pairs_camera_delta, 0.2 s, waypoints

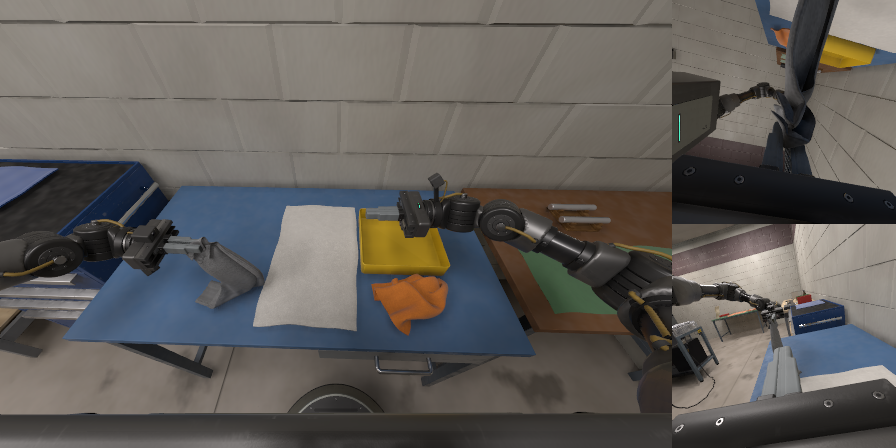R 82 -24 526, -100 0 0, 0 -75 67, 0. L -318 51 514, 100 6 6, 1 -74 68, 5. Base. Head 0 48. Camera 1516, 0 -67 -74

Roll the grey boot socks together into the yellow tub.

R: position x=+0 y=+0 z=+0 grip=+1 | L: position x=+0 y=+0 z=+0 rotation rx=+0.0 ry=+0.1 rz=+0.1 grip=-3 | base forward=+0 left=+0 turn_left=+0.0
